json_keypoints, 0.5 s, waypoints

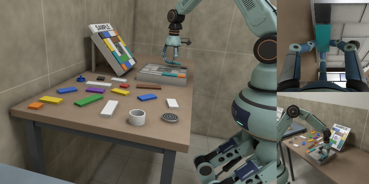R 293 -384 76, 0 1 -100, 74 67 0, 34, tips 0 -26 147, 24 14 147, -18 11 145. Base. Camera 556 819 328, -6 -93 -36, -100 4 6
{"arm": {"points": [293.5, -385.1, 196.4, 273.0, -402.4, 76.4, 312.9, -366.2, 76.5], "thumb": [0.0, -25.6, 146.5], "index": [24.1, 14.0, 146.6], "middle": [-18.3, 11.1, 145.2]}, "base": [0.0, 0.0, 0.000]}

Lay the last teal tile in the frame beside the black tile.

{"arm": {"points": [292.0, -385.0, 180.4, 279.4, -398.7, 60.2, 308.3, -372.5, 60.6], "thumb": [1.0, -7.6, 138.5], "index": [4.7, -4.7, 135.5], "middle": [-8.2, 4.1, 140.3]}}
